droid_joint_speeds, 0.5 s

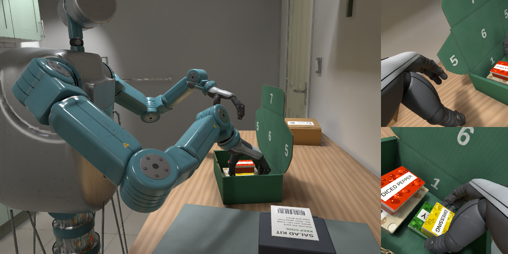R joints 56 29 -57 105 30 -79 63, 542 -84 896, 0 21 -98, 100 0 -1, 60, tips 15 8 124, 21 83 125, 4 83 125. L joints 46 43 -21 109 65 -71 14, 546 201 1020, 9 -34 -93, -89 40 -24, 70, tips 15 -5 125, 21 -89 125, 4 -89 125. Torso joints 295. Base. Camera 336 -879 1230, 6 98 -21, 100 -7 -4

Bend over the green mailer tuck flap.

[0.07, 0.00, 0.04, 0.06, 0.06, -0.11, -0.01, 0.34, 0.000, 0.004, 0.000, 0.000, 0.004, 0.000, 0.000, 0.004, 0.000, 0.00, 0.00, 0.00, 0.00, 0.00, 0.00, 0.00, 0.28, 0.000, 0.000, 0.000, 0.000, 0.000, 0.000, 0.000, 0.000, 0.000, 0.000, 0.000, 0.000, 0.000]
